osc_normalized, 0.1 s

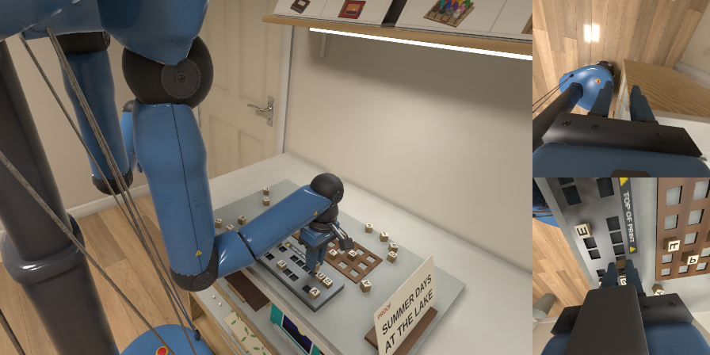R 390 -281 916, 1 0 -100, 100 -1 1, 19. L 249 459 919, 0 0 -100, 100 0 0, 34. Base. Camera -104 -613 1502, 59 63 -51, 75 -66 4

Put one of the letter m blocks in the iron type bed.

[-0.001, 0.000, -0.034, 0.000, 0.000, 0.000, 1.00, 0.000, 0.000, 0.000, 0.000, 0.000, 0.000, 0.28, 0.000, 0.000, 0.000]
